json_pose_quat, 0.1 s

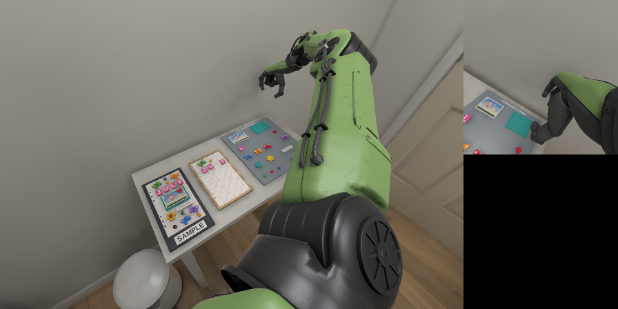R 428 -709 183, 3 16 -99, 97 -23 -1, 39, tips 15 10 116, 15 84 117, 6 44 74, -10 40 66. Base. Head -51 48. Camera 99 -62 606, 42 -52 -75, -78 -63 0
{"arm": {"position": [0.428, -0.709, 0.183], "rotation": [0.053, -0.782, -0.618, -0.059], "gripper": 0.039, "thumb": [0.015, 0.010, 0.116], "index": [0.015, 0.084, 0.117], "middle": [0.006, 0.044, 0.074], "ring": [-0.010, 0.040, 0.066]}, "base": [0.000, 0.000, 0.000], "head": [-0.893, 0.841]}

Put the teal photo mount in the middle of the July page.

{"arm": {"position": [0.428, -0.709, 0.168], "middle": [0.007, 0.044, 0.074]}, "head": [-0.891, 0.841]}
